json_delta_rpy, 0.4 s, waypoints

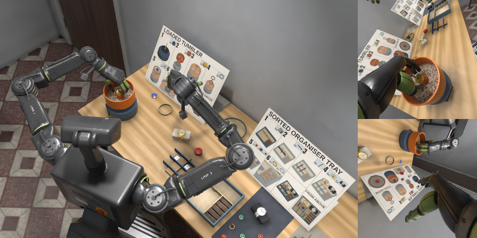R 498 -110 356, 81 -17 -56, -1 95 -31, 96, tips 15 -12 123, 21 106 124, 4 106 125, -13 107 122, -28 104 102. L 475 226 148, 2 -5 -100, -17 98 -5, 37, tips 15 -21 125, 24 -73 126, 6 -73 125, -10 -40 66, -22 -40 59. Base. Camera -410 -534 1522, 51 26 -82, 44 -90 -1

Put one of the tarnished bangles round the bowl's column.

{"right": {"position": {"x": 21.7, "y": 47.3, "z": -56.9}, "rotation": {"roll": 1.8, "pitch": 9.2, "yaw": -2.7}, "thumb": {"thumb_x": -0.1, "thumb_y": 0.1, "thumb_z": 0.0}, "index": {"index_x": 0.0, "index_y": -0.1, "index_z": 0.0}, "ring": {"ring_x": 0.0, "ring_y": -0.1, "ring_z": 0.0}}, "left": {"position": {"x": 1.5, "y": 12.2, "z": 64.2}, "rotation": {"roll": -0.2, "pitch": -3.4, "yaw": 0.5}, "thumb": {"thumb_x": 0.4, "thumb_y": 0.0, "thumb_z": 0.1}, "index": {"index_x": 0.0, "index_y": 0.1, "index_z": 0.0}, "middle": {"middle_x": -0.5, "middle_y": 0.0, "middle_z": -0.2}, "ring": {"ring_x": 0.0, "ring_y": 0.0, "ring_z": -0.4}, "little": {"little_x": 1.0, "little_y": 1.0, "little_z": 0.0}}, "base": {"forward": 0.1, "left": 0.0, "turn_left": 0.0}}
